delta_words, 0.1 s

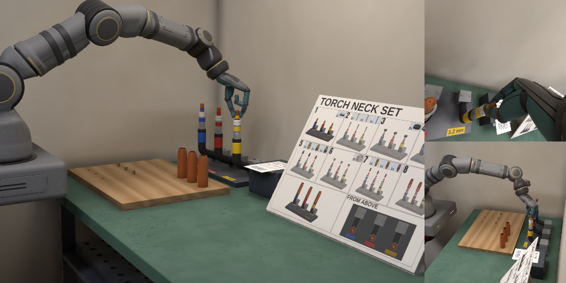R 70 203 1525, 0 100 0, 99 0 -12, 0, tips 12 30 104, 14 48 105, 6 38 53. Base. Camera 396, 0 18 98, 100 -1 0

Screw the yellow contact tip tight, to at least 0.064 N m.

R up 1 near 1 cw 3 close 1t509527487i503477489m500500500
